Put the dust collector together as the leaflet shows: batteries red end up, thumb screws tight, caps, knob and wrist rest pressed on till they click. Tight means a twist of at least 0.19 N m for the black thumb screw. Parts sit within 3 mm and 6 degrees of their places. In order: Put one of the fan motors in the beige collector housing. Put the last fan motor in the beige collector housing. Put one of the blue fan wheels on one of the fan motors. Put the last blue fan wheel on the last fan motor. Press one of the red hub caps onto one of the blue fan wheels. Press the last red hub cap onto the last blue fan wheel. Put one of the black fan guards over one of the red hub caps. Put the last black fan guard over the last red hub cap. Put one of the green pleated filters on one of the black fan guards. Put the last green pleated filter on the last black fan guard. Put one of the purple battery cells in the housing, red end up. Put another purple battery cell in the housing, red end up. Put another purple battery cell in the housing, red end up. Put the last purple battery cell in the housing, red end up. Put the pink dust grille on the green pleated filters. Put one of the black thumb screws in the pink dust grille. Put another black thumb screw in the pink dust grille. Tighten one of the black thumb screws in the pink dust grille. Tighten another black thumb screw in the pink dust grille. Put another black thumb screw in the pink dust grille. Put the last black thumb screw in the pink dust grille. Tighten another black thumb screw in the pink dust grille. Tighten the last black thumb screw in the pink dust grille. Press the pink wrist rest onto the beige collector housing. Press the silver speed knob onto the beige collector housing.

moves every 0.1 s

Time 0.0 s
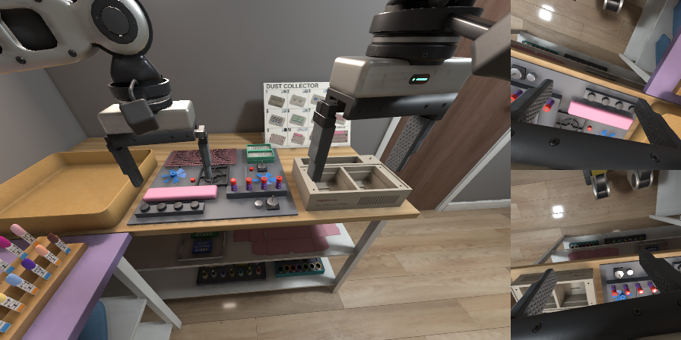C536 R532534298500600500402500481110e597478266 L461549312500600500402500482110e400504275 E489537

hold
B500500498
B500500492
B501500484
B501500475
B501500467
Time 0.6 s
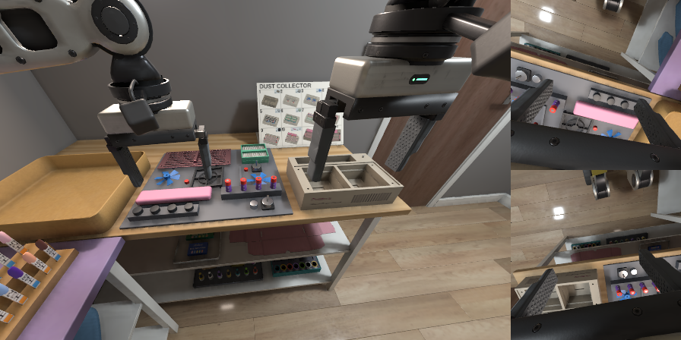C536 R532534298500600500402500481110e597478266 L462549312500600500402500482110e400504275 E489537

L501500500 B502500459
B502500452
R501500500 B502500445
B503500439
B503500433
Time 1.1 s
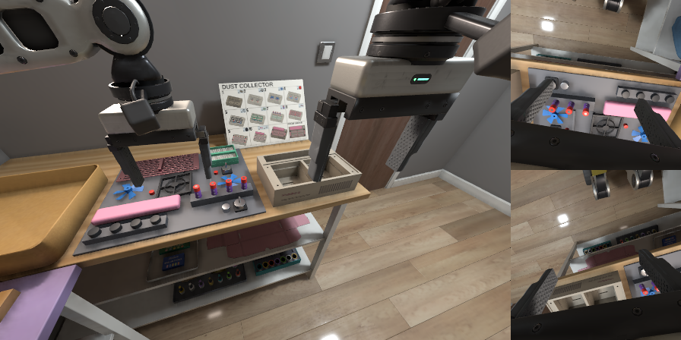C536 R532534298500600500402500481110e597478266 L462549312500600500402500482110e400504276 E489537

B503500429
L501500500 B503499424
B503499421
B503500418
B504500416
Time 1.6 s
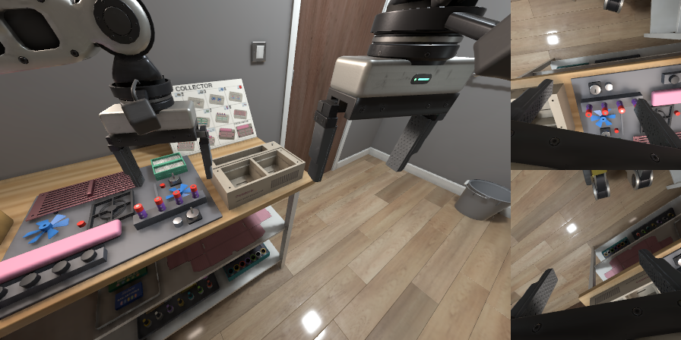C536 R532534298500600500402500481110e597478266 L462549312500600500402500482110e400504276 E489537

B504500415
B504500415
B503500416
B503500418
B503499420
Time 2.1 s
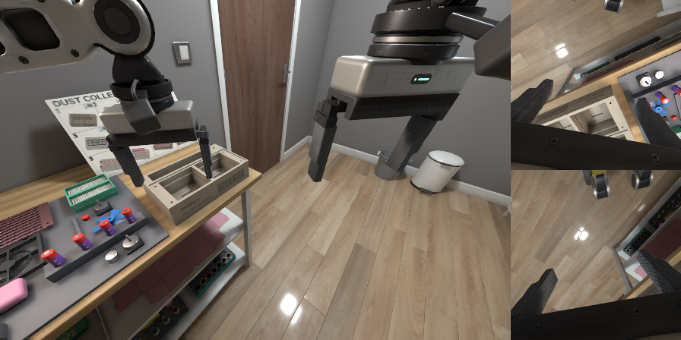C536 R532534298500600500402500481110e597478266 L462549312500600500402500482110e400504276 E489537

B503499423
B503500427
B503500432
L499500500 B503500437
B502500443
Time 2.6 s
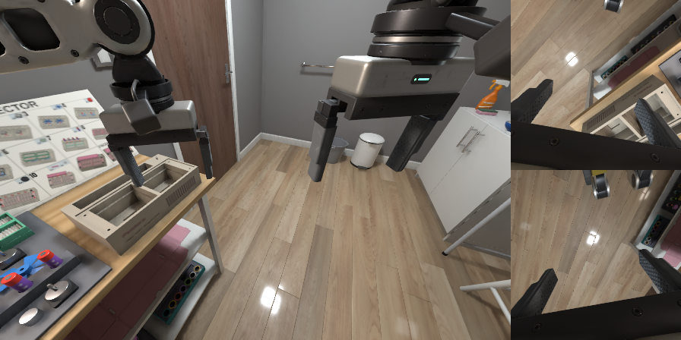C536 R532534298500600500402500481110e598478266 L462549312500600500402500482110e401504276 E489537

B502500449
B502500456
L499500500 B502500464
B501500473
R499500500 B501500481
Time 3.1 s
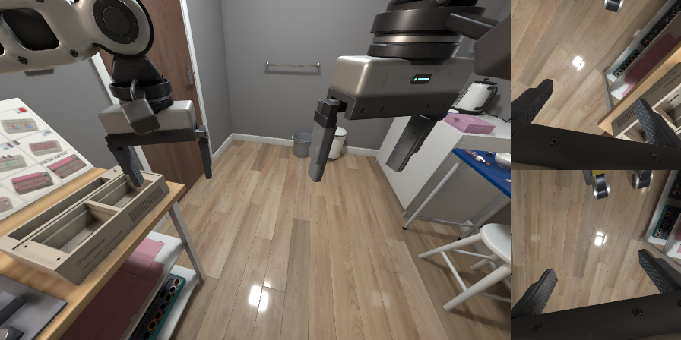C536 R532534298500600500402500481110e597478266 L462549312500600500402500482110e400504276 E489537

B500500489
L499500500 B502500496
B511500499
B525500500
B540500500
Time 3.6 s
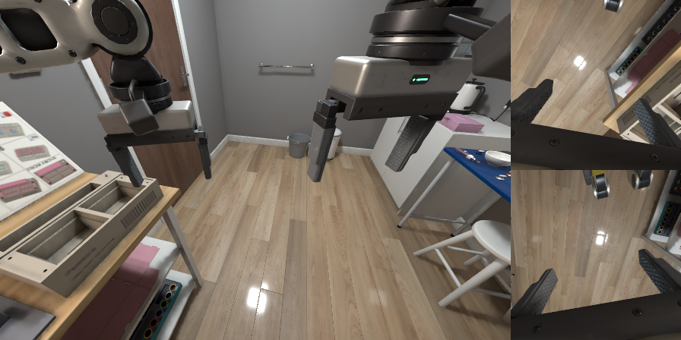C535 R532534298500600501402500481110e597478267 L461549312500600500402500482110e400504276 E489536

B551500500
B558500500
B561500500
B560500500
B554500500
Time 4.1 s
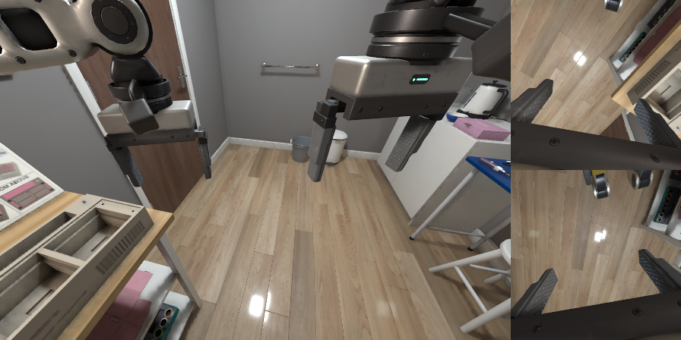C536 R532534298500600500402500481110e597478266 L461549312500600500402500482110e400504275 E489537

B544500500
B532500500
B517500500
B505500503
B499500511
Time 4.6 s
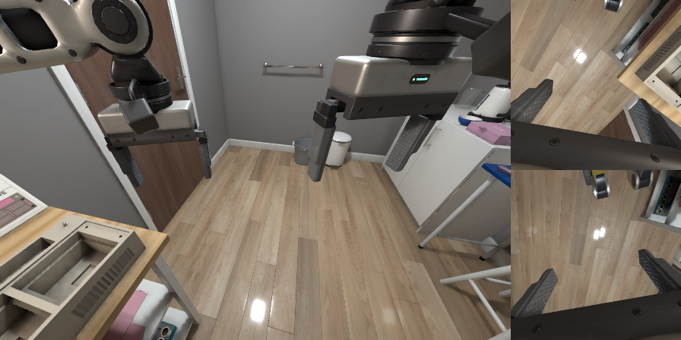C536 R532534298500600500402500481110e597478266 L461549312500600500402500482110e400504275 E489537

B500500523
R499500501 B501500535
B503500546
R499500500 L499500499 B503500556
B503500565
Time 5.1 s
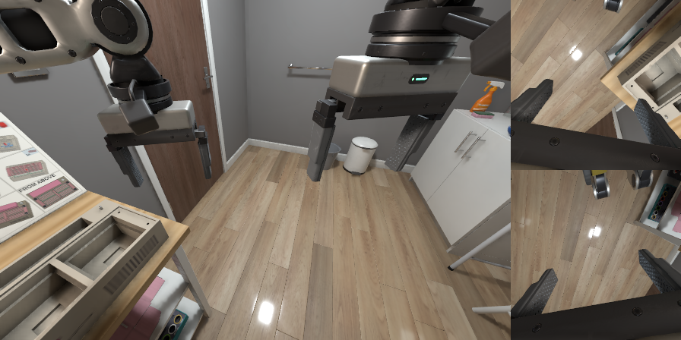C536 R532534298500600500402500481110e597478266 L461549312500600500402500482110e400504275 E489537

B503500571
B504500576
B504500578
L499500500 B503500579
B503501578
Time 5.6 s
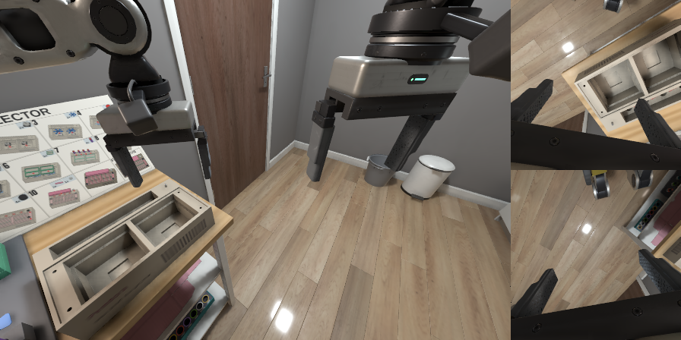C536 R532534298500600500402500481110e597477266 L461549312500600500402500482110e400504275 E489537

B503501575
B503500569
B502500562
L501500500 B502500553
L501500500 B502500544
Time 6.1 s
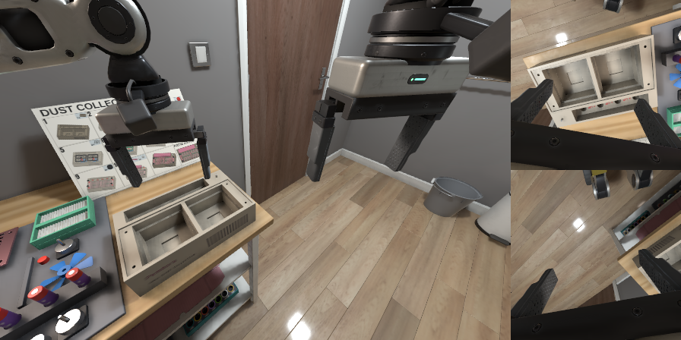C536 R532534298500600500402500481110e597477266 L461549312500600500402500482110e400504275 E489537

B502500533
B501500521
hold
R501500500 L501500500
hold
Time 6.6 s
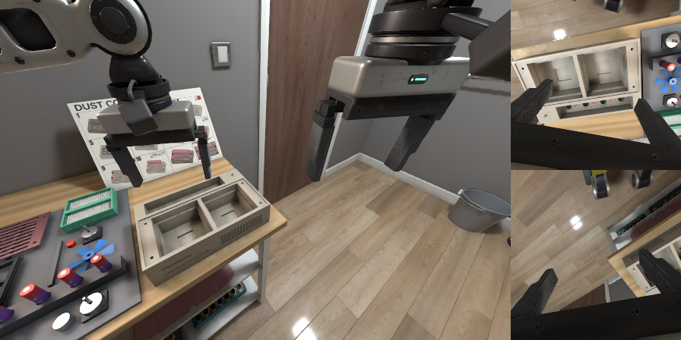C536 R532534298500600500402500481110e597478266 L461549312500600500402500482110e400504275 E489537

hold
hold
E502500
E518503
E546507
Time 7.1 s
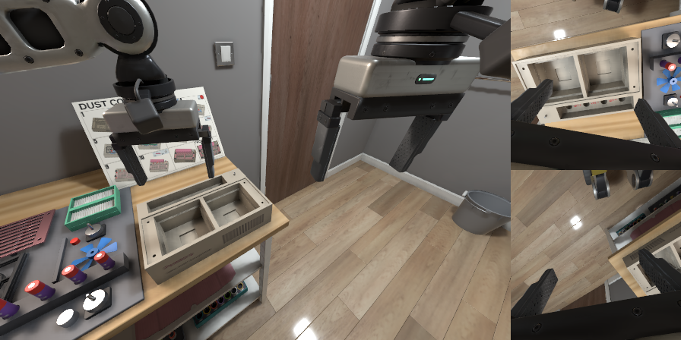C536 R534534297500600500401500485110e598478263 L464549313500600500401500485110e402504279 E491537

E581513
E610517
E627520
E628520
E612517
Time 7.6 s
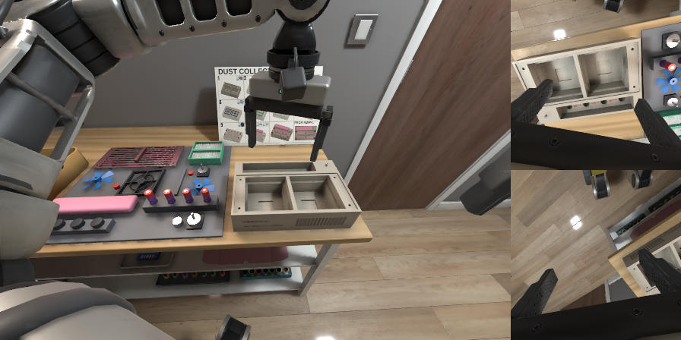C541 R566532267500600500409500542110e600476203 L517547319500600500409500542110e446502325 E525542

E581512
hold
hold
hold
hold
hold
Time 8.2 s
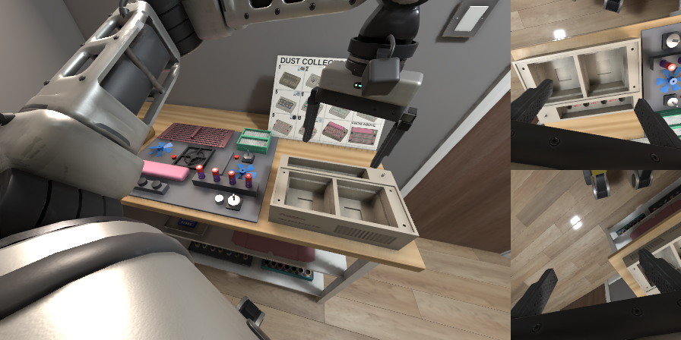C543 R572532252500600500420500561110e592475182 L536547313500600500421500561110e467502334 E537544

hold
hold
R512501496500504500500 L489507501500502500493
R526501492500509500500 L476515503500505500480
R542502487500514500500 L462524506500508500500
R552503484500517500500 L453530507500509500485
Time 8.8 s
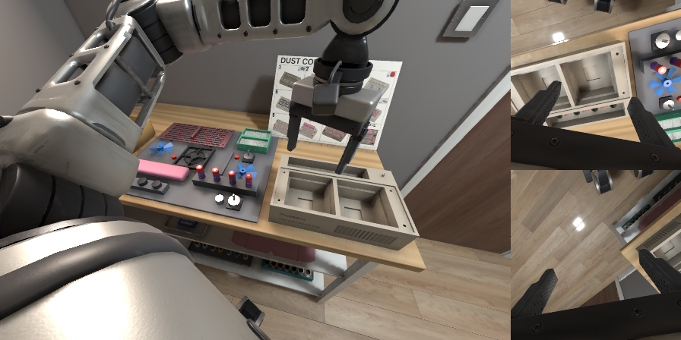C543 R586532248500600501430499572110e595479177 L524554315500600500426500567077e458506337 E537544

R558503482499519500500 L448533507500510500500
R560503482499520500500 L447533507500511500486
R561503482499520499500 L447534507500511501500e442522492
R561503482500520499500 L447534507500511501485
R560503481500521499500 L449535507500512501500
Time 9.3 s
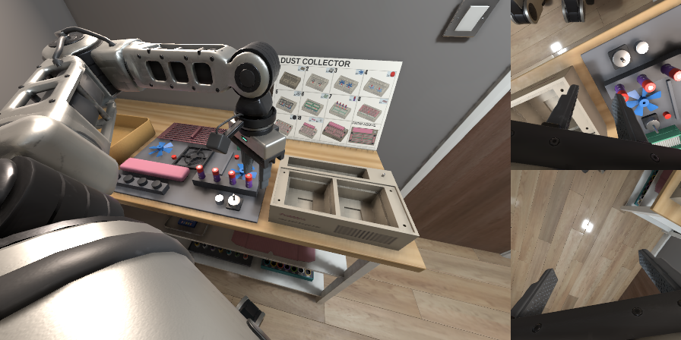C543 R617534238499600501461499592110e600490169 L496572319501600500441500581046e428519334 E537544

R560503481499521499500 L454537507500511501500
R560503482499520499500 L468535505500507500500
R558503483499519499500 L482530502
R547502486500515499500 L493518500
R534501490500511499500
